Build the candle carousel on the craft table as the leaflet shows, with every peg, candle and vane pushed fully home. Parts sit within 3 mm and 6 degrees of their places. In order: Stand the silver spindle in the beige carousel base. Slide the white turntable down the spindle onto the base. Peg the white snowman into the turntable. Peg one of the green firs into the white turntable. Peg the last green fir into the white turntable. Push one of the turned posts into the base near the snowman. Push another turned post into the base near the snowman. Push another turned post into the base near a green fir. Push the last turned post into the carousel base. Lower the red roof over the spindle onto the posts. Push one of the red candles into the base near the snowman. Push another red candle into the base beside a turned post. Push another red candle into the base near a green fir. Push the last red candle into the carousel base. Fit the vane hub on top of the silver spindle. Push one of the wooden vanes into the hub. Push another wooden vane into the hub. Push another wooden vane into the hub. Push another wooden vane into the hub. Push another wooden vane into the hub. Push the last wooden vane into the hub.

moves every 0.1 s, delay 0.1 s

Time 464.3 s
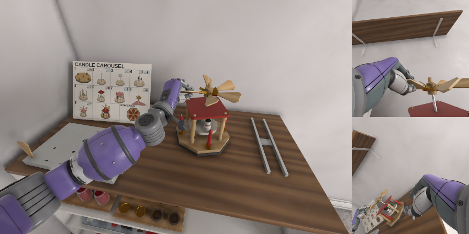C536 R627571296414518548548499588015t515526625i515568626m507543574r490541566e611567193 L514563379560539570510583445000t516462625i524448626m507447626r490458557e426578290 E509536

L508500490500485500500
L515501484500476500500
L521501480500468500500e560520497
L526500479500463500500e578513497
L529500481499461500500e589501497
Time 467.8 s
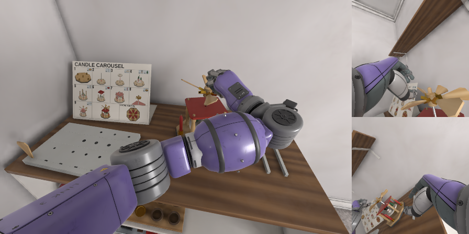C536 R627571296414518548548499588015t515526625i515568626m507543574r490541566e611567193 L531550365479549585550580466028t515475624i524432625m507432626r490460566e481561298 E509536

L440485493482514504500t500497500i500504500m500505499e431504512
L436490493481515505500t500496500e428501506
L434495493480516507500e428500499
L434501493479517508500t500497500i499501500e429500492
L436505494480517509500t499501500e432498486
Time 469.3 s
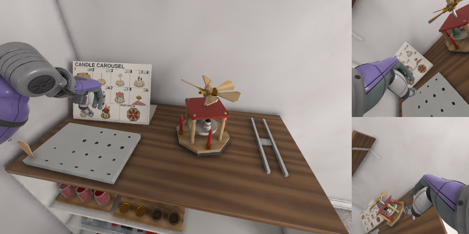C536 R627571296414518548548499588015t515526625i515568626m507543574r490541566e612567193 L436566354479595521475515404019t515470624i524436625m506437625r490460566e389555274 E509536

L448535496494500510500e481481473
L449537496494498509500
L449539496496497508500
L449540497497498506500
L449540497498499504500
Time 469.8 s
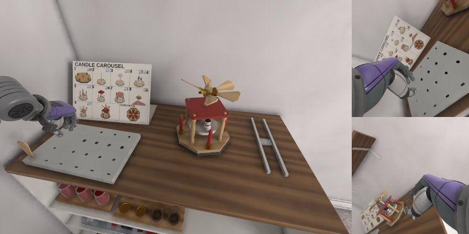C536 R627571296414518548548499588015t515526625i515568626m507543574r490541566e611567193 L404588351460591509475499403019t515470624i524436625m506436625r490460566e378544258 E509536

L451537498
L453534499
L458528501
L467518502
L476510503
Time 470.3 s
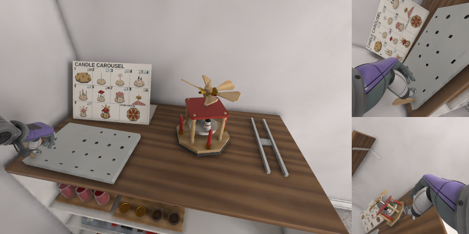C536 R627571296414518548548499588015t515526625i515568626m507543574r490541566e611567193 L381604351458591508475497403019t515470624i524436625m506436625r490460566e376540254 E509536

L484503503
L491500502
hold
hold
hold
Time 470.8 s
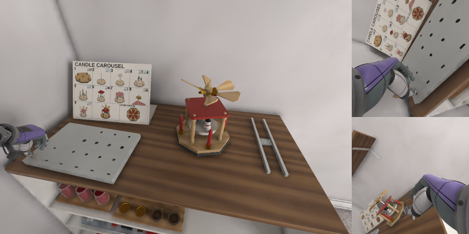C536 R627571296414518548548499588015t515526625i515568626m507543574r490541566e611567193 L373607352458591508475497403019t515470624i524436625m506436625r490460566e377542255 E509536

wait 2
L492500502
L483501503
L481501504
L484501503
L486500503
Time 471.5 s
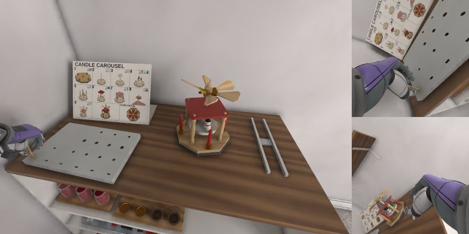C536 R627571296414518548548499588015t515526625i515568626m507543574r490541566e612567193 L367607354458591508475497403019t515470624i524436625m506436625r490460566e377543255 E509536

L488499503t500498500i499502500m501502500
L493500502t500496500i499504500m501504500
L497500501i500504500
Lt500497500i500504500m500504500
Lt500497500i500504500m500504500
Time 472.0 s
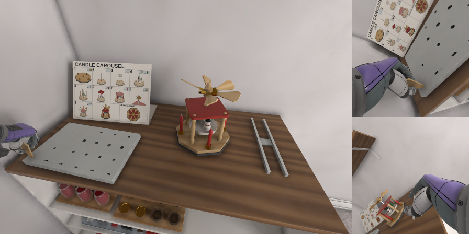C536 R627571296414518548548499588015t515526625i515568626m507543574r490541566e611567193 L362607355458591508475497403012t515467624i524439625m507440625r490460566e378545256 E509536

Lt500497500i500505500m500504500
Lt500497500i500505500m500504500
Lt500497500i500505500m500504500
Lt500497500i500505500m500505500
Lt500498499i500501499m499500499
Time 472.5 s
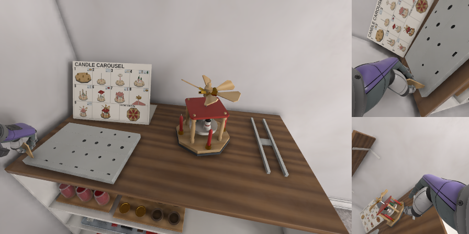C536 R627571296414518548548499588015t515526625i515568626m507543574r490541566e611567193 L362607355458591508475497403003t515463624i524446626m507445625r490460566e378545256 E509536

Lt500494498i499502499m499501499r500500498
L500499500t501492497r500500497
L500492500t501493498i499503499m500503499r500500497
L500483501r500500497
L503477502499499499500i499504498r500500497
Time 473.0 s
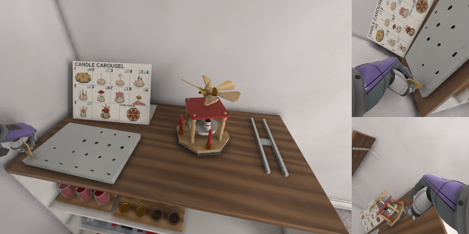C536 R627571296414518548548499588015t515526625i515568626m507543574r490541566e611567193 L362606355458591508475497403001t515462624i524446626m506446625r490460564e377544256 E509536

L509475504499497497500r500500497
L524473510499494494500r500500497
L538473515498491490500
L548474518499488488500
L554475519501486487500r500499499e514515526
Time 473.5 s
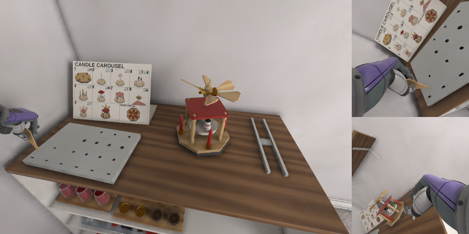C536 R627571296414518548548499588015t515526625i515568626m507543574r490541566e612567193 L372593359466594503483497401000t515462624i524447625m506446625r490460559e379545260 E509536

L558477518505486487500e513512522
L558478516509487487500
L558481513513488487500r500499499
L559481512518490487500
L560483509523494487500
